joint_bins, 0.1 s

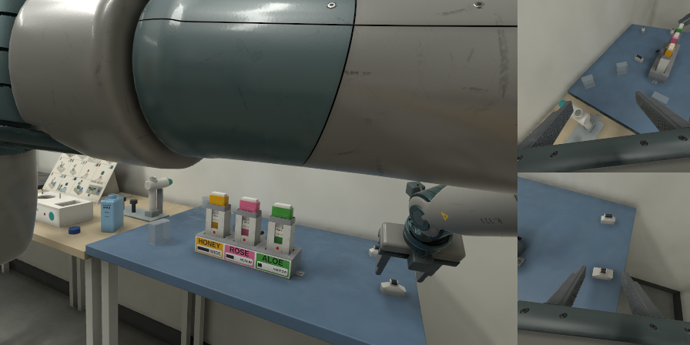R joints 81 91 -101 112 -120 29 31, 579 -563 848, 69 8 -72, 11 -99 0, 72. L joints 54 50 -26 99 89 -79 159, 694 284 1036, 44 -63 -65, -82 -57 0, 128. Torso joints 646. Base. Camera -88 -473 1130, 92 35 -14, 37 -93 7

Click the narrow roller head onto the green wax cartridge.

126 125 127 125 125 125 131 144 128 128 128 128 128 128 128 255 128 128 128 128
